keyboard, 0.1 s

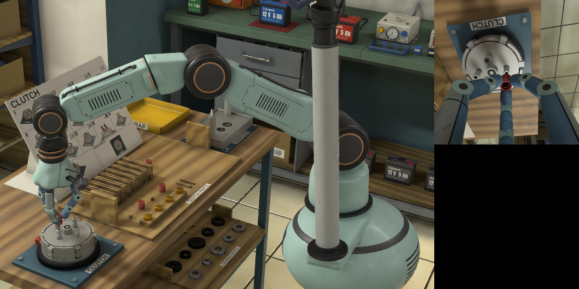R -340 911 1402, 0 100 0, -92 0 -40, 13, tips 0 -15 146, 12 7 147, -13 7 146. Base. Camera 1049, 1 46 89, 100 -3 0

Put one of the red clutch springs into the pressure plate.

> f4 s1 x13
